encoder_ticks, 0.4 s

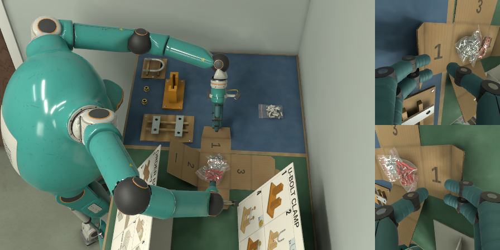R joints 88 120 -118 112 -33 37 -92, 309 -454 63, 31 47 -82, -44 -69 -57, 21, tips 0 -22 145, 12 18 146, -12 16 145. L joints 94 1 -70 30 -66 75 -82, 483 -193 63, -31 -49 -82, -44 -69 58, 21, tips 0 22 146, 12 -18 146, -12 -14 146. Torso joints 471. Base. Camera -184 -1197 1557, 30 55 -78, 88 -48 0
3044,3411,701,3322,1669,2465,998,21,0,-22,145,12,18,146,-12,16,145,3112,2061,1254,2393,1297,2902,1113,21,0,22,146,12,-18,146,-12,-14,146,471,0,0,2048

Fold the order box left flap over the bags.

3001,3393,810,3381,1458,2458,1255,26,0,-22,145,12,21,147,-12,20,147,3151,2034,1215,2417,1259,2891,1187,25,0,22,145,12,-21,147,-12,-20,147,471,0,0,2048
